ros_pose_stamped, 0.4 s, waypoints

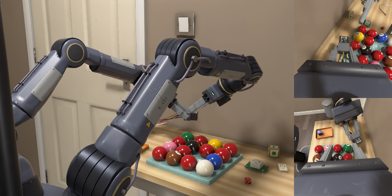R 603 -164 173, 3 77 -64, 100 -4 0, 62. L 657 -89 115, 27 -73 -63, -94 -34 0, 31. Base. Camera -406 -664 492, 79 56 -25, 58 -82 -1
right_pose: {position: {x: 0.6033, y: -0.1641, z: 0.1731}, orientation: {x: -0.652, y: -0.630, z: -0.305, w: 0.293}}
right_gripper: {position: 0.0624}
left_pose: {position: {x: 0.6567, y: -0.0886, z: 0.1153}, orientation: {x: 0.739, y: -0.518, z: 0.353, w: 0.246}}
left_gripper: {position: 0.0312}
base: {forward: 0.0000, left: 0.0000, turn_left: 0.000}

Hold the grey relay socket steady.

right_pose: {position: {x: 0.6033, y: -0.1643, z: 0.1726}, orientation: {x: -0.652, y: -0.630, z: -0.305, w: 0.293}}
right_gripper: {position: 0.0616}
left_pose: {position: {x: 0.6190, y: -0.0788, z: 0.1220}, orientation: {x: 0.662, y: -0.615, z: 0.312, w: 0.294}}
left_gripper: {position: 0.0000}
base: {forward: 0.0000, left: -0.0004, turn_left: 0.000}
